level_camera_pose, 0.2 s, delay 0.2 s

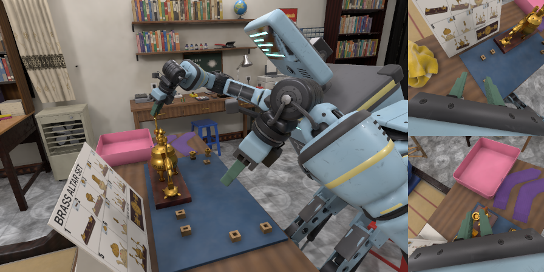R -228 251 1027, -51 82 26, 48 2 88, 15. L 47 258 459, -51 82 28, 47 0 88, 40. Base. Camera 533, -2 34 94, 100 5 0
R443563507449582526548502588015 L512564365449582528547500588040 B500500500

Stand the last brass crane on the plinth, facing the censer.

R444563507450582527548500588000
